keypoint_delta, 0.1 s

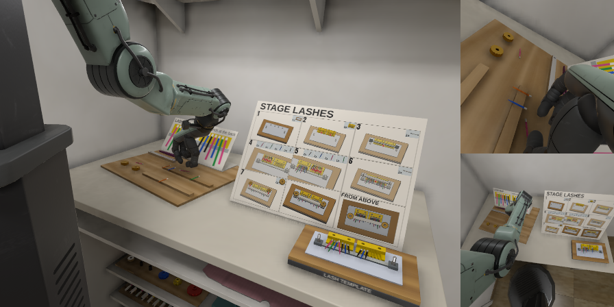R -144 357 925, -4 100 -1, -67 -2 75, 13, tips 22 34 128, 23 79 131, 8 52 90, -13 49 80. Base. Camera 384, 1 32 95, 100 -3 0

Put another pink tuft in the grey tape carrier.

R494509494508501503501501508t501499500i500500500m500500500r500500499 B500500500
